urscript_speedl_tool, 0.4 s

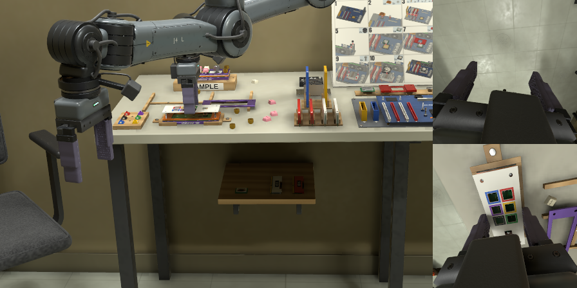R -95 572 1840, 1 100 0, 10 0 100, 60. L -237 447 1134, 0 100 0, 37 0 93, 94. Base. Camera 616, -2 35 94, 100 5 0

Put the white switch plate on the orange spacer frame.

speedl(in_tool([-0.001, 0.000, 0.026, 0.00, 0.00, 0.00]), a=5) # right
rq_move(108) # right
speedl(in_tool([0.000, 0.000, 0.000, 0.00, 0.00, 0.00]), a=5) # left
rq_move(0) # left
set_base([0.000, 0.000, 0.000])
